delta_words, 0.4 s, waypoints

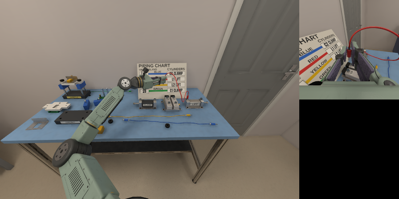R 82 251 596, 88 6 46, 45 13 -88, 12. Base. Camera 489, 0 57 82, 100 0 0

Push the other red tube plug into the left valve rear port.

R right 33 down 67 away 36 tipnear 4 ccw 14 tipright 4 close 12 B500500500
